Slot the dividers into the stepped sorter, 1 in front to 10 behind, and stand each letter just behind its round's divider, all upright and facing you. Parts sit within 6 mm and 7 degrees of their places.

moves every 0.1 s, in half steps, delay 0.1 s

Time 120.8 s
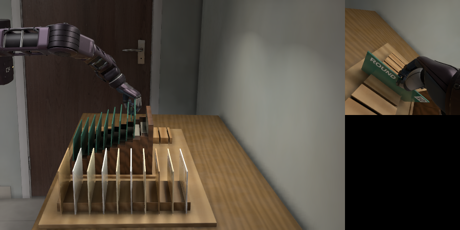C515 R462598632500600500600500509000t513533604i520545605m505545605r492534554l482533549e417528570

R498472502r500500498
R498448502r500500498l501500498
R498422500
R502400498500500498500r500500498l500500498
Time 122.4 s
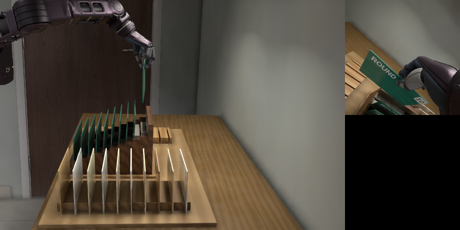C515 R476549595507600500599493508000t513533604i519545605m505544605r492534548l482534543e400510546

R497532394
R496548418
R497558444
R497550472
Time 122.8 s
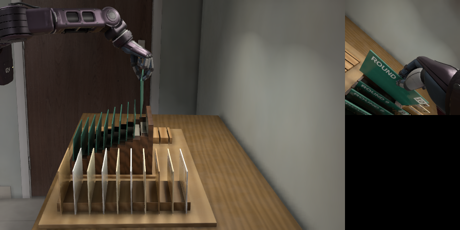C515 R476554575507600500599493508000t513533604i519545605m505544605r492535547l482535543e393516534

R498534492
R498516502
hold
Rt501511495i499494498r500501499
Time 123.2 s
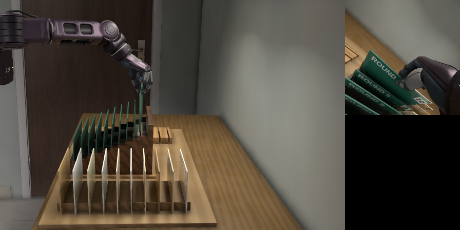C515 R476564569507600500599493508000t513533604i519545605m505544605r492535547l482535543e392520532

hold
hold
R496498498504498500500
R494496494510494500500
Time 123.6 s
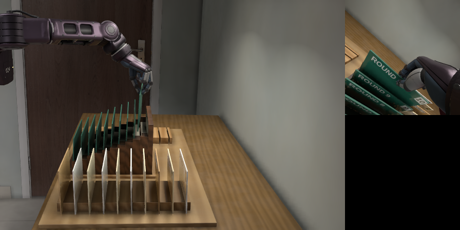C515 R476564569507600500599493508000t513533604i519545605m505544605r492536547l482535543e392520532

R492496490514494499500
R494500492510496500500
R496506496506498502500
R498510500504498502500
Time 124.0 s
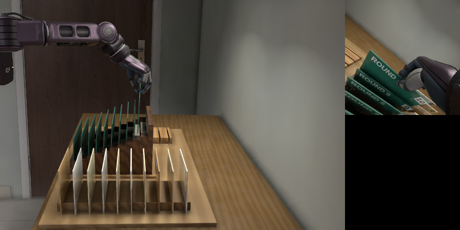C515 R475563567507600507599493511000t513533604i519545605m505544605r492536547l482535543e389521530

R502506498504490500500
R508502496502482498500
R506502496500484500500
R502506498500492500500
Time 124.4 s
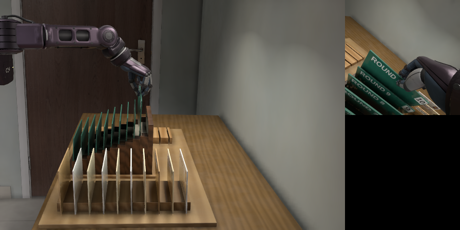C515 R475565567506599510598493517000t513533604i519545605m505544605r492536547l482535543e389523529

R500508500t500511497
R498510498
R498510498
R498510498
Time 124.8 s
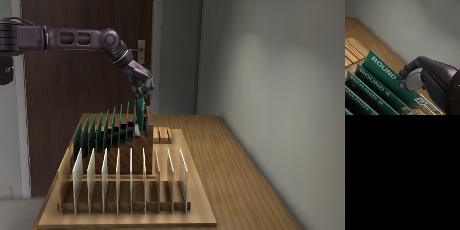C515 R476567566505599511598493521000t512533604i519545605m505544605r492536547l482535543e390524529

R500510500500506500500
R500510500498510500500
R498510502498512500500
R498510504496510500500
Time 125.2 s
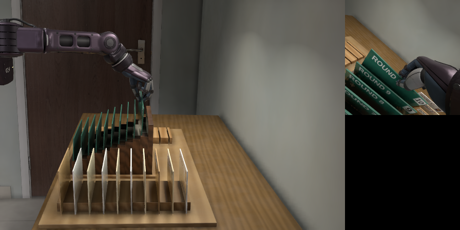C515 R476569566506599510598493517000t512533604i519545605m505544605r492536547l482535543e390525529

R498510508e502490504
R498508510494500498500e504494504
R496508508494500498500e502498502
R496510508494500500500
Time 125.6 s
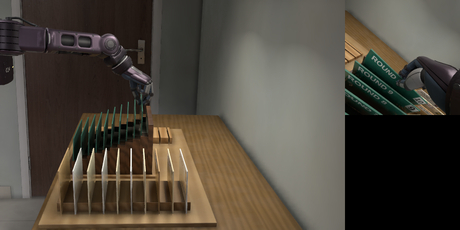C515 R476571566506600507599493513000t512533604i519545605m505544606r492536547l482535543e391524530

R498508508494500500500
R498508510494500500500
R498510510494500502500
R498510508494500502500
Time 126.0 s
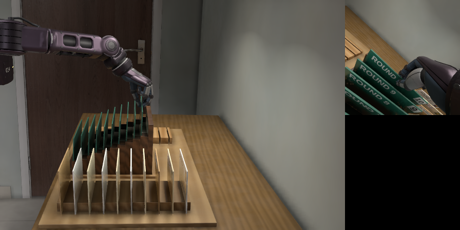C515 R476574568506600503599494514000t512533604i519545605m505544606r492536547l482535543e392524531

R498508508494500502500
R498506508494500500500
R498502506496502500500
Rt500511496i499495498m499493496
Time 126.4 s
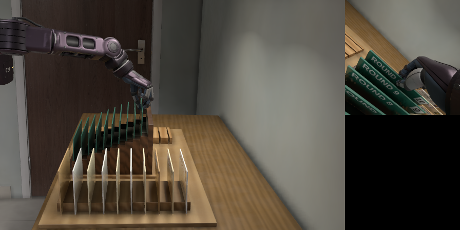C515 R476576569505600499599496514000t512533604i519545605m505544605r492536547l482535543e393524532

R498498502500500500500
hold
Rt501510496i500496498m500494497
Rt500504499i500498500m500498499
R500498502t500499500i500501500m500501500
R502498502t500497500i500503500m500503500
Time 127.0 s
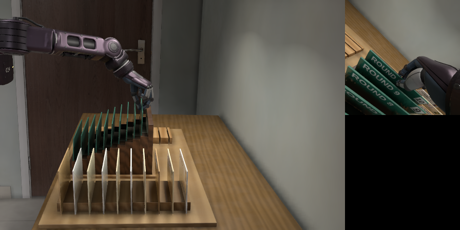C515 R476576569504600499599496513000t512533605i520545606m505545606r492536547l482535543e394524533

Rt500496500i500504500m500504500
R502498502i499503500
hold
R500492504i500501500m500502500r500499501l500499502
